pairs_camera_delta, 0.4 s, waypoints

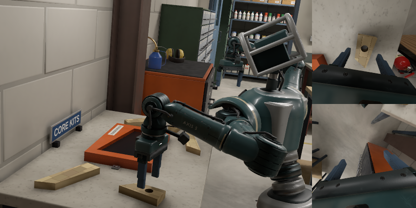R 367 -101 1877, -10 96 25, -93 0 -36, 110. L -20 205 1025, -10 97 24, -44 17 -88, 75. Base. Camera 509, 10 -96 -24

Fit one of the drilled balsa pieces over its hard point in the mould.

R: position x=+0 y=+0 z=+0 | L: position x=-2 y=+26 z=+5 rotation rx=+0.3 ry=+0.1 rz=-0.3 | base forward=+0 left=+0 turn_left=+0.0
